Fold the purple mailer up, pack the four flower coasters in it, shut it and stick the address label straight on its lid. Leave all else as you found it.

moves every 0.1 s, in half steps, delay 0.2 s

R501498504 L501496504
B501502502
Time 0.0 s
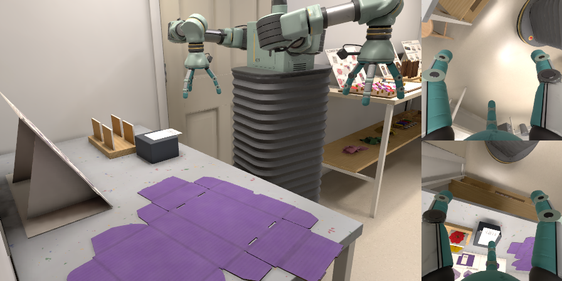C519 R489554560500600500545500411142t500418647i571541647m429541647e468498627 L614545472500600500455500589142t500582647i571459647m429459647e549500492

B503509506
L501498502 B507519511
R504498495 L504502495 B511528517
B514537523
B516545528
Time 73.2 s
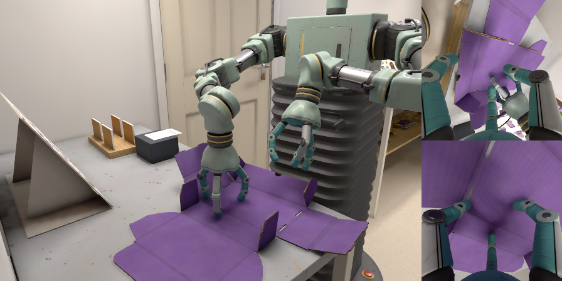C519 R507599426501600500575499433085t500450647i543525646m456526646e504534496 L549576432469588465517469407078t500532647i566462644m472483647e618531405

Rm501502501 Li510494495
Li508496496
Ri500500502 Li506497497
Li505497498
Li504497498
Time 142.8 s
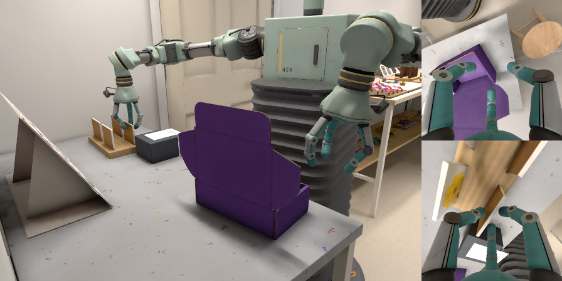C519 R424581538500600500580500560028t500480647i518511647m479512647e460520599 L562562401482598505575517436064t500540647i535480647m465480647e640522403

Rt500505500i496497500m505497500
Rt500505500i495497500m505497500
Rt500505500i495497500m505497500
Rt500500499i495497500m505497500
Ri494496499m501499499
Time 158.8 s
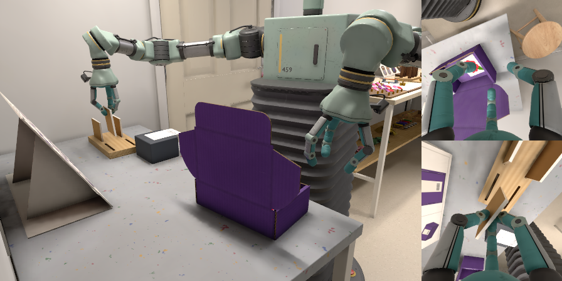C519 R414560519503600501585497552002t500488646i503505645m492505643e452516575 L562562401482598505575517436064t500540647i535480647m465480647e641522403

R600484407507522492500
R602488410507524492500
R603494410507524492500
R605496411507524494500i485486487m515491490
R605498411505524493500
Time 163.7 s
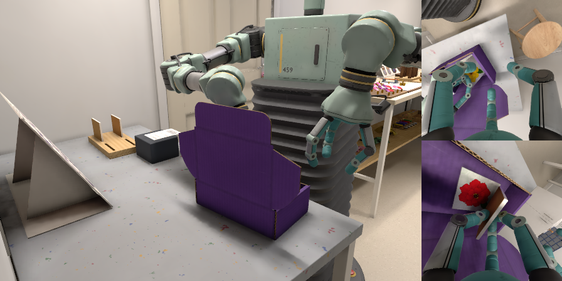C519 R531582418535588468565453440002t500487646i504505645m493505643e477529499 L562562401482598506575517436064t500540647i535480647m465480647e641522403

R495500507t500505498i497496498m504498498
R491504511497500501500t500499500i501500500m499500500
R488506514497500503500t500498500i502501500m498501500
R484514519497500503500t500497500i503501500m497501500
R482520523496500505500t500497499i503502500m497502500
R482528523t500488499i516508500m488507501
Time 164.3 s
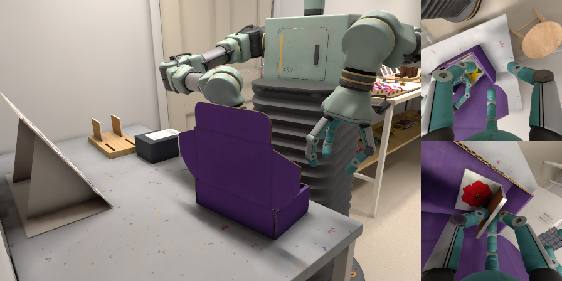C519 R529583419534588467565453440007t500484647i506506646m491506644e475530501 L562562401482598506575517436064t500540647i535480647m465480647e641522403

R482532523496500505500t500481499i521511501m482510503
R485536520496500505500t500480499i518509501
R486538518497500507500t500485499i511505501
R490530515503500510500
R490520515508502512500t500503500
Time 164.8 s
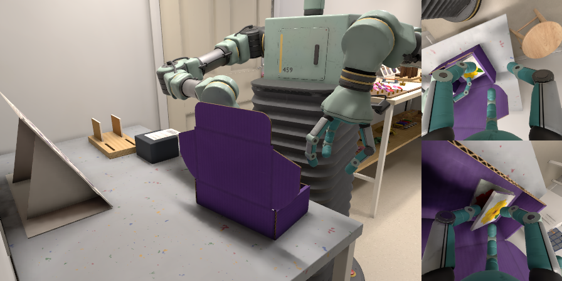C519 R525590423531588465567454442048t500463646i525516646m474515646e473534506 L562562401482598506575517436064t500540647i535480647m465480647e641522403

R488508514510502513500t500507501
R488494514513502512500t500508501m499500500
R493464512513502512500
R501428509514502514500
R508402507513500516500
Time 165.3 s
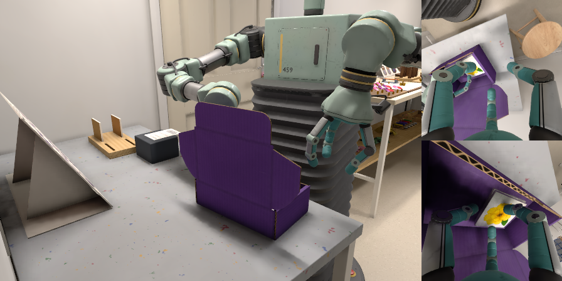C519 R523594426523593470570463438050t500466646i528516647m472516647e474531504 L562563401482598506575517436064t500540647i535480647m465480647e641522403

R507396509513498516500
R488402525510486513500
R464416546506472511500
R438440574505462509500
R422462591504462506500
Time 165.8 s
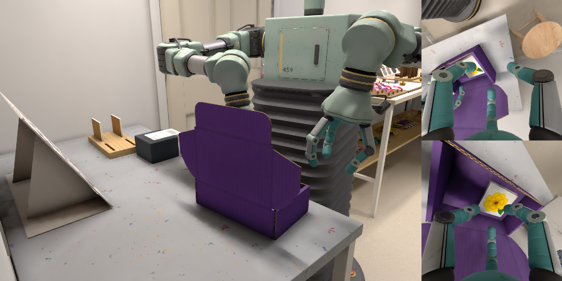C519 R522574429513597479575476438049t500467647i528516647m471516647e473512501 L562563401482598506575518436064t500540647i535480647m465480647e641522403

R414480601504464506500
R411490602502468505500
R413494603502470505500
R413498603502472505500
R413498603502474505500
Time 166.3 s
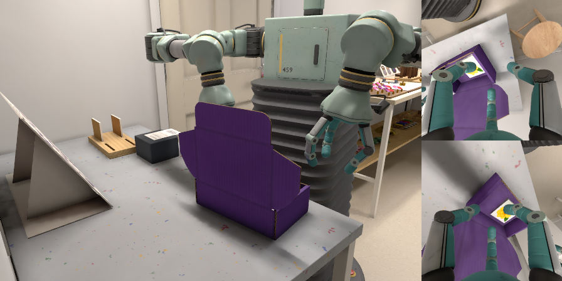C519 R505568449513598484590482461049t500467647i528516647m471516647e460509521 L562562401482598506575517436064t500540647i535480647m465480647e641522403

R410498604502474505500
R410496604502474505500
R412496605502474505500
R413496603502476505500
R414496601502476505500
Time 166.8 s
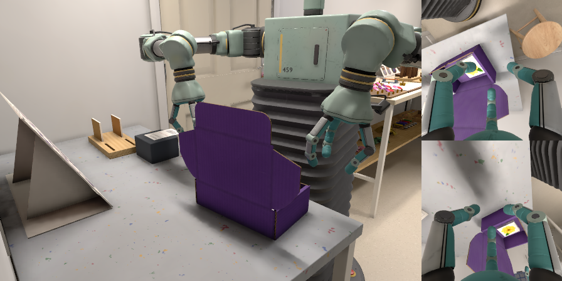C519 R485567471512598488597485480049t500467647i528516647m471516647e452511547 L562562401482598506575517436064t500540647i535480647m465480647e641522403

R414496601504476506500
R414494601504476506500
R413492603502476505500
R413492603502476505500
R413492603502476505500
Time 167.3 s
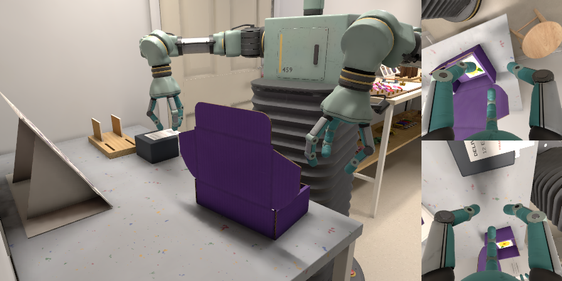C519 R466567493510599492599489498049t500467647i528516647m471516647e452511570 L562562401482598506575517436064t500540647i535480647m465480647e641522403

R414490601502476505500
R416490602502476505500
R416488602502476505500
R414486601502476505500
R414486601502476505500
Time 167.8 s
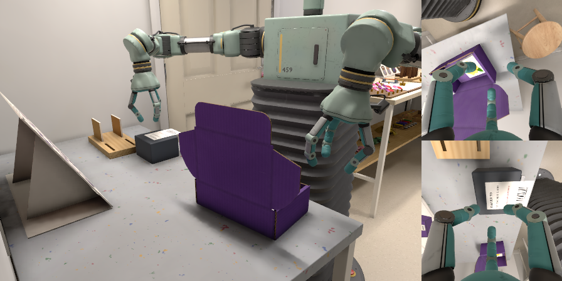C519 R446566515508599494598493516049t500467647i528516647m471516647e456511590 L562562401482598506575517436064t500540647i535480647m465480647e641522403

R414486601502476505500
R416488602502476505500
R416488602502474505500
R416490602503474508500
R416492602503472508500
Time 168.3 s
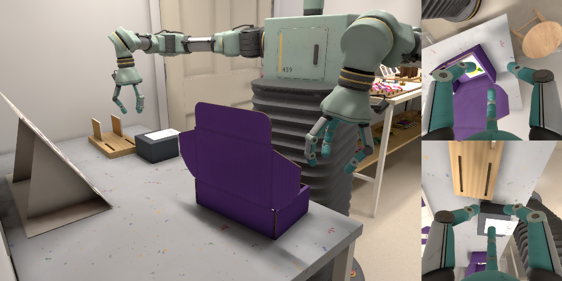C519 R427563538506600496594495533049t500467647i528516647m471516647e460511601 L562562401482598506575517436064t500540647i535480647m465480647e640522403

R416500600503470508500
R424522592501466507500
R433540579503466508500
R457536552501474507500
R481518525
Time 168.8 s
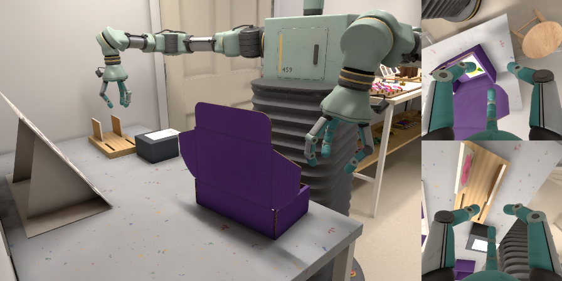C519 R408565559503600499584499554049t500467647i528516647m471516647e462511604 L562562401482598505575517436064t500540647i535480647m465480647e640522403

R498502506501496503500
R504496500
hold
R504500500t500504500i496498500m504498500
R504518502t500505500i496497500
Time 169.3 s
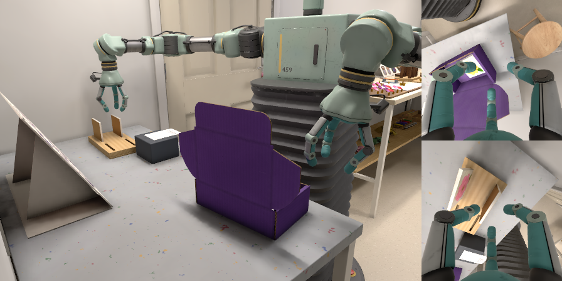C519 R404569564500600500580500561049t500467647i528516647m471516647e462511604 L562562401482598506575517436064t500540647i535480647m465480647e641522403

R504538502t500505500i496497500m504497500
R504548500t500505500i496497500m504497500
R504546500t500505500i495497500m504497500
R504536500t500505500m505498500
R504526502t500505500i495497500m505498500
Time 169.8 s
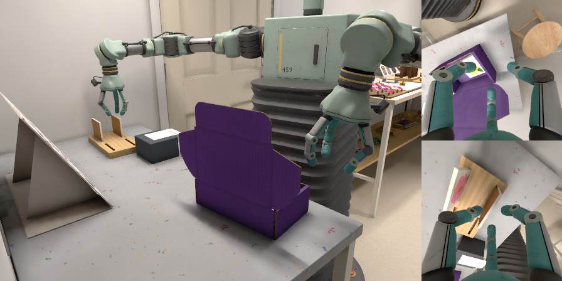C519 R404575564500600500580499560037t500474647i523513647m476513647e462513604 L562562401482598505575517436064t500540647i535480647m465480647e640522403

R502516501t500505500i495497500m505498500
R502510501t500505500i495497500m505497500
Rt500505500i495497500m505497500
R504502500t500505500i495497500m505497500
Rt500505500i495497500m505497500
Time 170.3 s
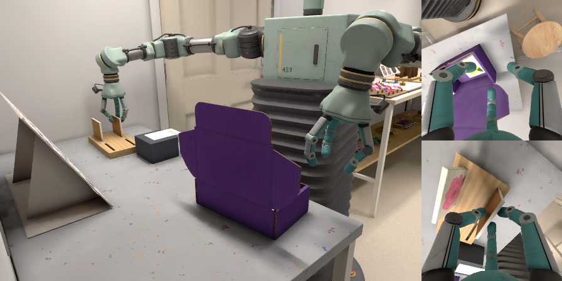C519 R404581564500600500580500560023t500481647i517509647m483510647e462514604 L562562401482598505575517436064t500540647i535480647m465480647e640522403

Rt500505500i495497500m505497500
Rt500503500i495497500m505497500
Rt500499500i494497500m503498500
R502496501i494496499m500499499
Rt500503499i497497498m502498499
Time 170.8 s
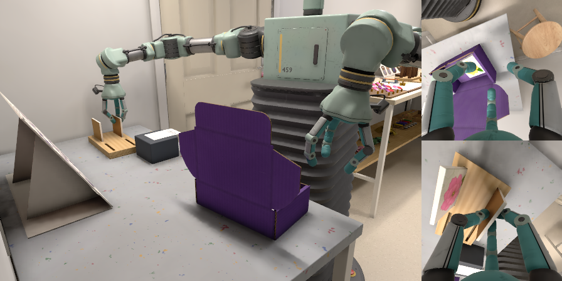C519 R404581564500600500580500560010t500486647i510507648m489507647e462514604 L562562401482598505575517436064t500540647i535480647m465480647e640522403

Rt500510496i491494493m510494494
Rt500516492i484490488m518490489
Rt500520489i480487484m521487485
Rm518488487
Rt500518490i482487486m519488486
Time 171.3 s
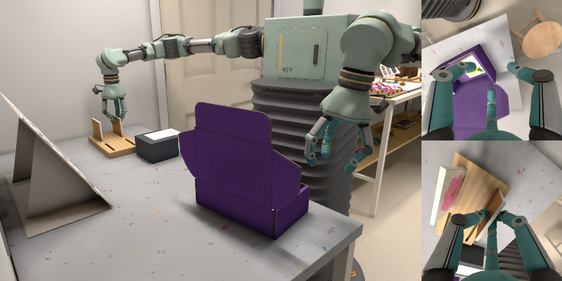C519 R404582564500600500580500560002t500487647i505505646m494505645e462514604 L562562401482598506575517436064t500540647i535480647m465480647e640522403

R504494500
R507494499
hold
R505494498
R503496499500502500500
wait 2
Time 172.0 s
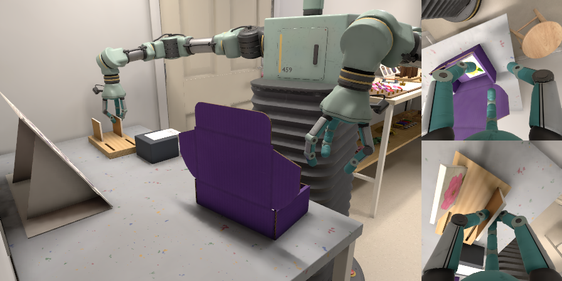C519 R405581564500600500580500560002t500487647i505505646m494505645e462514604 L562562401482598505575517436064t500540647i535480647m465480647e641522403

R504488502i481487486
R504478502m518488486
R504460502
R504448500
R504428502
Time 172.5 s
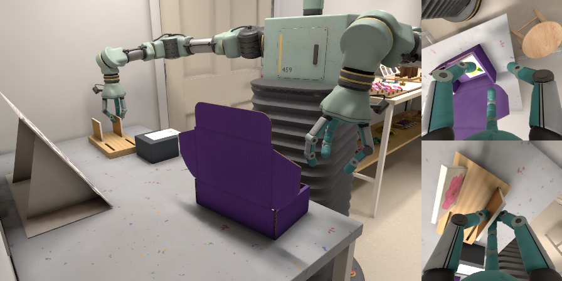C519 R405580563500600500580500560002t500487647i505505646m494505645e462513604 L562562401482598505575517436064t500540647i535480647m465480647e641522403

R506416496
R524412473502510496500
R549418444503518493500
R571436416504522491500
R582454404506520490500
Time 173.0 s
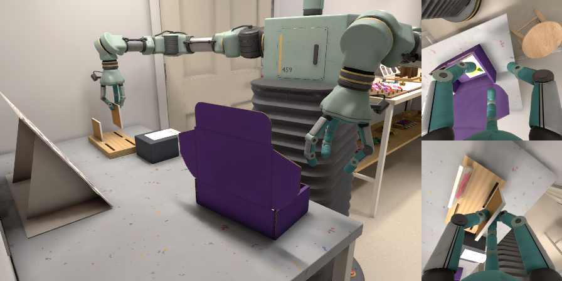C519 R407564561501600500582499557002t500487647i505505646m494505645e462511603 L562562401482598505575517436064t500540647i535480647m465480647e641522403

R590472396506518490500e478492452 Le494502500
R590482394508518490500e477492445
R592486397506520490500e477488441 Le494502500
R592490397506524490500
R593494398506528490500
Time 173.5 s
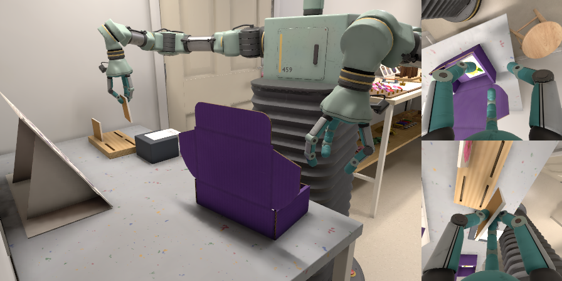C519 R424556540508600504589491545002t500487647i505505646m494505645e458509594 L562562401482598506575517436064t500540647i535480647m465480647e640522403

R593496398506530490500
R595498398506534490500
R595498398506536490500
R594500400506540490500
R594500400505542489500
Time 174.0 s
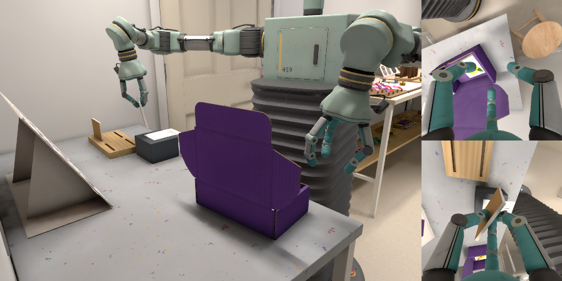C519 R444556517517598507596482524002t500487647i505505646m494505645e453507579 L562562401482598505575517436064t500540647i535480647m465480647e640522403

R594500402502546490500
R594498400501546492500
R594496402499546493500
R596494403499542493500
R596492403497540492500
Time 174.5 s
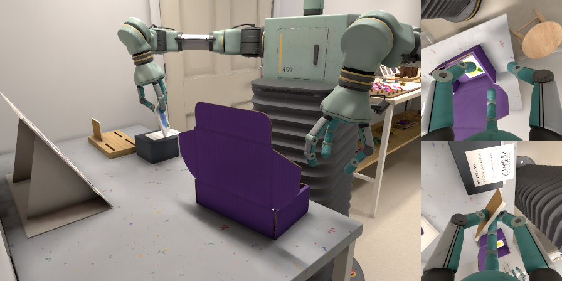C519 R463557497524597504597476494002t500487647i505505646m494505645e451506566 L562562401482598506575517436064t500540647i535480647m465480647e640522403

R594492400496538494500
R594490400496536494500
R592490401495532496500
R592490401495528496500
R592490401493526497500
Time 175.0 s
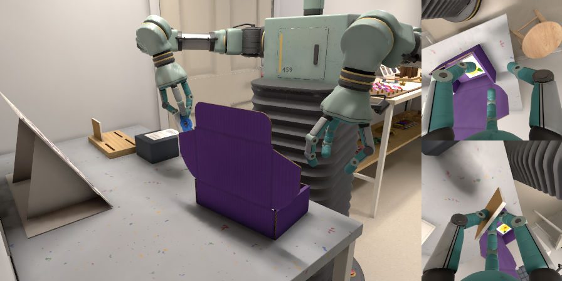C519 R485556473529596494589471464002t500487647i505505646m494504645e453504543 L562562401482598506575517436064t500540647i535480647m465480647e641522403

R593492399493524497500
R592492401493524497500e539490399
R590494401494522498500e547490396
R590496401494520498500e552492398
R592500401493518497500
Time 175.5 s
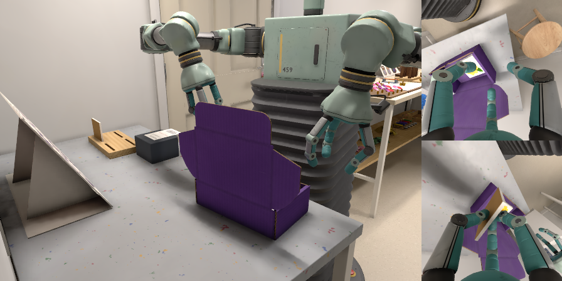C519 R503555452529595485580468450002t500487647i505505646m494504645e458503526 L562562401482598506575517436064t500540647i535480647m465480647e641522403

R592504401493518497500
R589518404493518497500
R581528412494518498500
R556526443496514498500
R526512474
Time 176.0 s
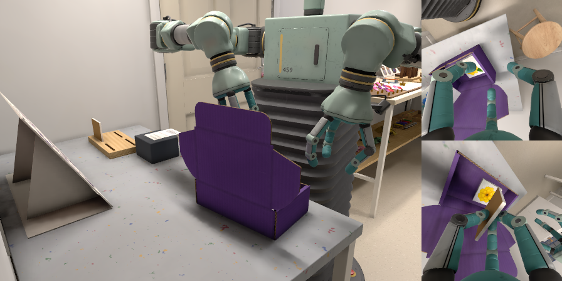C519 R525556428528593477571464440002t500487647i505505646m494504645e474503500 L562562401482598506575517436064t500540647i535480647m465480647e641522403

hold
R498496506498500499500
hold
R501498503
hold
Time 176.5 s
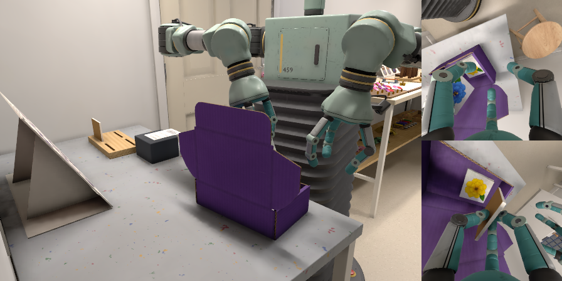C519 R530559422527593475568463437002t500487647i505505646m494504645e477504497 L562562401482598506575517436064t500540647i535480647m465480647e640522403

R500522496497500497500
R499562487490500492500
R498590484488500487500
R502592486487500488500
R501568492490500492500
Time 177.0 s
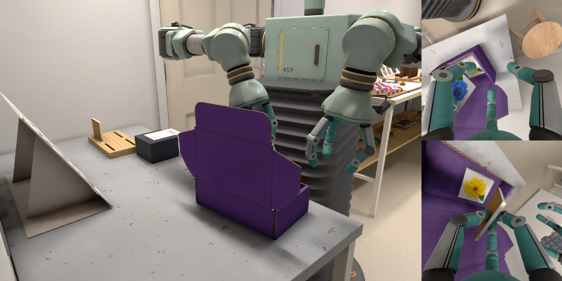C519 R531566420530591472567459438002t500487647i505505646m494504645e476513497 L562562401482598506575518436064t500540647i535480647m465480647e641522403

R503546499
R501526503
R500516504
R498508504500500500500
hold
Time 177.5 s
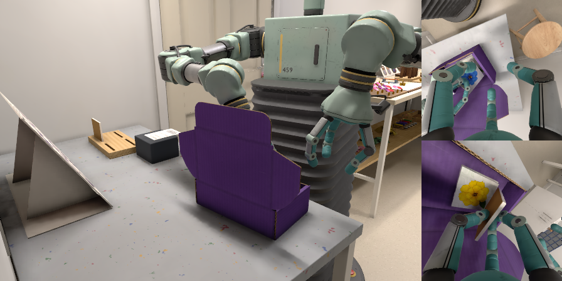C519 R531579418534588468565453440002t500487647i505505646m494504645e476523499 L562562401482598506575517436064t500540647i535480647m465480647e641522403

hold
hold
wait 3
R498496506
hold
R498498506
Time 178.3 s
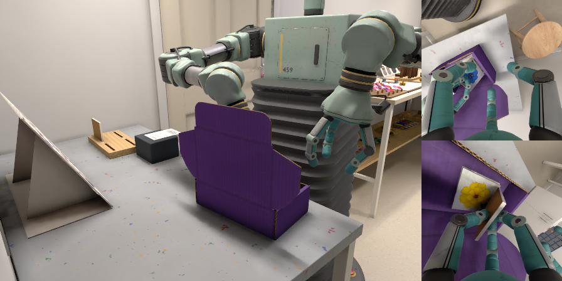C519 R531580418534588468565453440002t500487647i505505646m494504645e476523499 L562562401482598506575517436064t500540647i535480647m465480647e641522403

hold
hold
R498498506t500509496i490493494m510494494
R495498507t500501500i499500500m501500500
R491502511497500501500t500499500i501501500m499501500
R490506515497500503500t500498499i502501499m498501499
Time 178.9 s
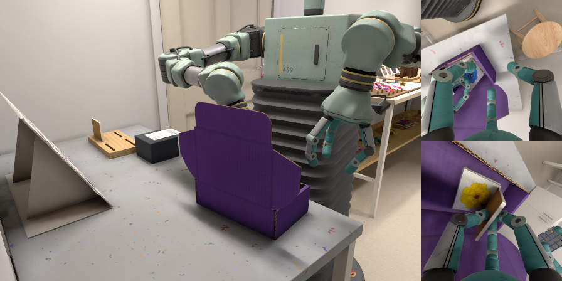C519 R530580419534588468565453440003t500487647i505505646m494505646e476524499 L562562401482598506575517436064t500540647i535480647m465480647e641522403

R485514520497500503500t500497499i503501499m497501499
R482520523497500503500t500493499i509505500m492504500
R479528524497500503500t500483499i517508501m485508501
R482532523496500505500t500479499i519510501m482510501
R485538520498500506500t500481498
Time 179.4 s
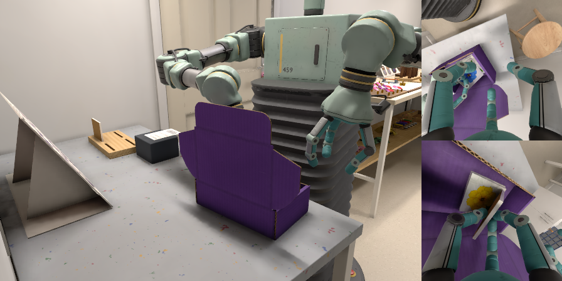C519 R528583421533588466565453441012t500481647i509507646m490507645e473525502 L562562401482598506575517436064t500540647i535480647m465480647e641522403

R489538517499500508500t500487498i508504500
R488530514503500510500
R488518514506502511500t500499500
R488508514510502513500t500508502
R488496514512502513500t500510502m499500500
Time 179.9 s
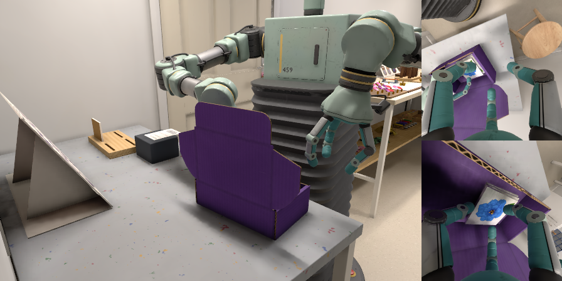C519 R524591425529589465568455441056t500456645i528516647m472517646e472530506 L562562401482598506575517436064t500540647i535480647m465480647e641522403

R495466511512500513500t500509501
R503434508514502514500
R511412505514502514500
R508406507513500516500
R485416531507490516500
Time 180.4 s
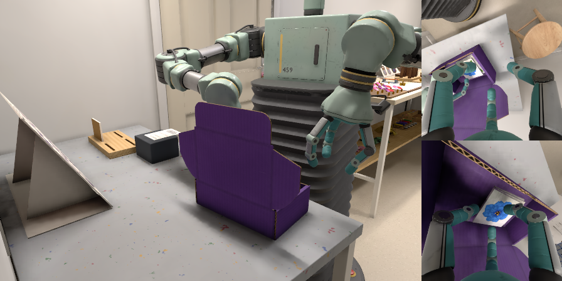C519 R522588427520594473571467437050t500466646i528517646m471517646e473522502 L562563401482598506575517436064t500540647i535480647m465480647e641522403

R456432560498480516500
R427458585491474518500
R413480598488476519500
R409498601489478521500
R409508601489478521500
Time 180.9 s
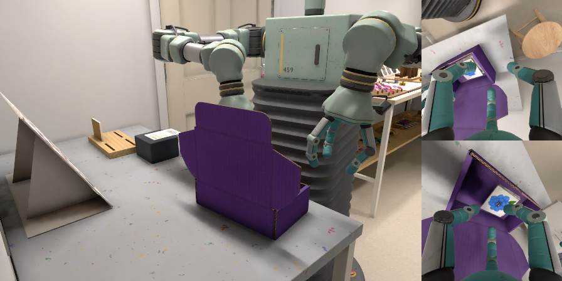C519 R517572435510597476579478443050t500467646i528517647m471517646e469507506 L562563401482598506575518436064t500540647i535480647m465480647e640522403

R411512598488476523500
R409514597490474524500
R407512596492472525500
R403510595497470524500
R400506591499468523500
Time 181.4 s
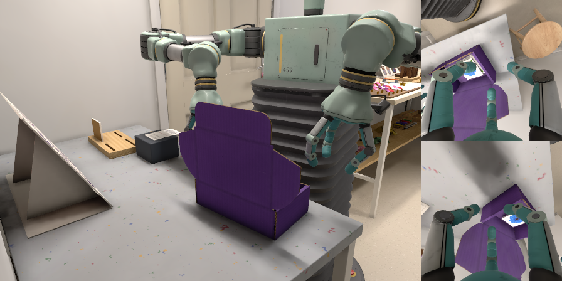C519 R494573458498594467592489462050t500467646i528517646m471517646e454510537 L562562401482598506575517436064t500540647i535480647m465480647e641522403

R399502589503466525500
R398496586506464522500
R397490583509464521500
R395484583512464518500
R397480583514466514500
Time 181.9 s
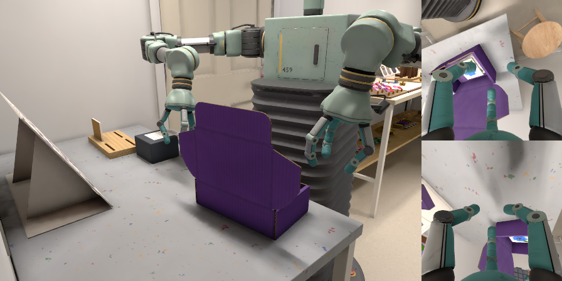C519 R474575476490593466599505484050t500467646i528517646m471517646e451511559 L562562401482598506575517436064t500540647i535480647m465480647e641522403

R399478584515468510500
R399476584516468509500
R399476584517470507500
R401476585516472504500
R403476586516474502500
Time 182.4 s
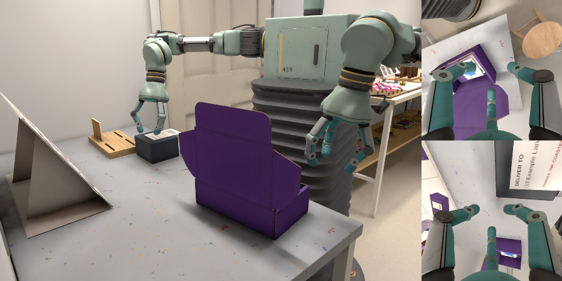C519 R449571496489596473598515513050t500467646i528517646m471517646e454510583 L562562401482598506575517436064t500540647i535480647m465480647e640522403

R403476586517476500500
R402478587517476500500
R402480587515478500500
R403482590514478497500
R405484591514480497500
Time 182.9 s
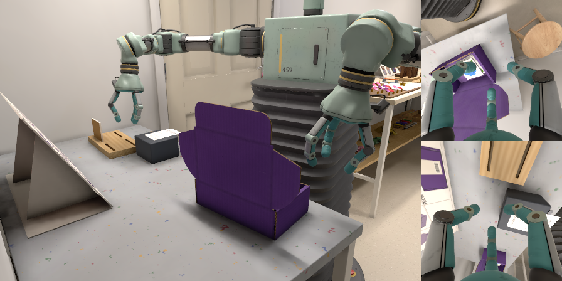C519 R427566515493598483594513533050t500467646i528517646m471517646e456509591 L562562401482598506575517436064t500540647i535480647m465480647e640522403

R407488592514480497500e496492488
R407490592514482497500e494494478
R407494592514482497500e488492465
R407500592512482496500
R411516587512478498500
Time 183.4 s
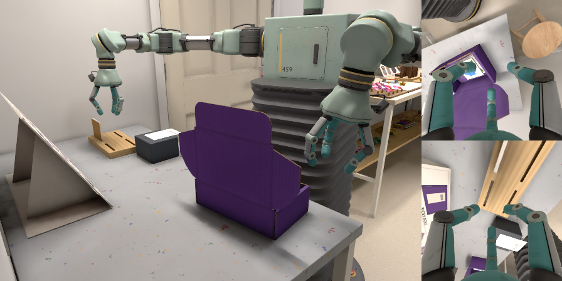C519 R406564535498600492588506548050t500467646i528517646m471517646e456508590 L562562401482598505575517436064t500540647i535480647m465480647e640522403

R420528580512478498500
R448528554
hold
R497502507501498503500
R504496500501498503500
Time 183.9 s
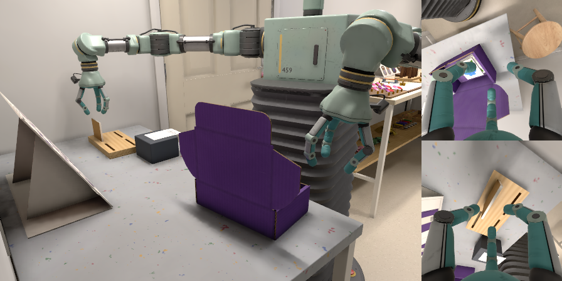C519 R388569552501600499580499559050t500467646i528517646m471517646e453510580 L561562401482598505575517436064t500540647i535480647m465480647e640522403

hold
R504500500t500504500i497498500m503498500
R503518499i496497500m504498500
R503538499t500504500
R504548500t500504500i496498500m504498500
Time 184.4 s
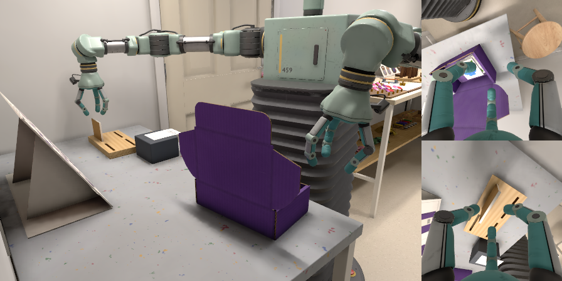C519 R388569552500600500580500560047t500469646i527516646m472516646e453510580 L562562401482598505575517436064t500540647i535480647m465480647e640522403

R504546500t500504500i496498500m504498500
R504534500t500504500i496498500m503498500
R504524502t500504500i496498500m504498500
R504514502t500504500i496498500m503498500
R504510500t500504500i496498500m504498500
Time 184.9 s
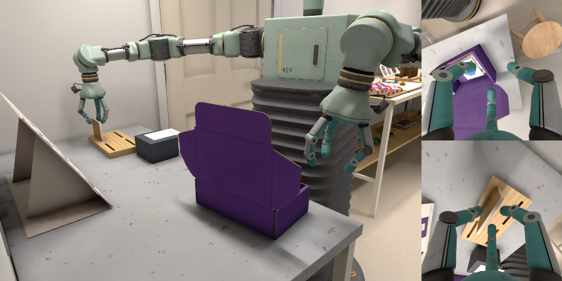C519 R388579552500600500580500560034t500475646i521512647m478513646e453514579 L562562401482598505575517436064t500540647i535480647m465480647e640522403

Rt500504500i496497500m504498500
R504502500t500504500i496497500m504498500
Rt500504500i496497500m504497500
Rt500504500i496498500m504497500
Rt500504500i495498500m504497500
